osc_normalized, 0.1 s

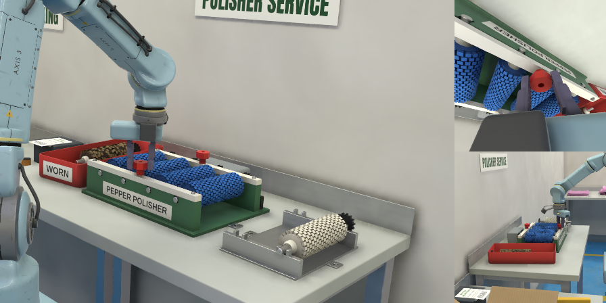R 439 60 100, 1 0 -100, -69 72 0, 30. Camera -361 -811 404, 75 62 -22, 65 -76 7

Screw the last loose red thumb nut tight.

[-0.011, -0.004, 0.000, 0.001, -0.004, -0.201, 0.97]
